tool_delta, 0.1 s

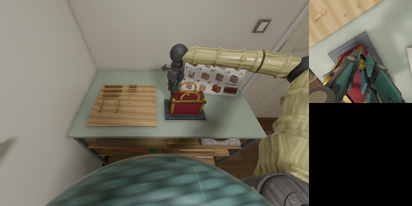R 114 550 564, -1 100 0, 74 0 67, 13. Base. Head -10 51. Camera 721, 0 78 63, 100 0 0

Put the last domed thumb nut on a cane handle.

R500500502500500549487 B500500500
